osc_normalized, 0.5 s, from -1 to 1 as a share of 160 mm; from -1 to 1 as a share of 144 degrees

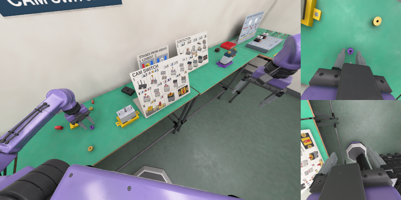R 480 -360 258, 0 0 -100, -64 -76 0, 94. L 323 407 50, -11 -18 -98, -84 54 -1, 35. Base. Camera 126 12 587, 63 10 -77, 16 -99 0

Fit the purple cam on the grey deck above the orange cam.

[0.000, 0.000, 0.000, 0.000, 0.000, 0.000, -1.00, 0.000, 0.000, -0.113, 0.000, 0.000, 0.000, 0.26, 0.000, 0.000, 0.000]
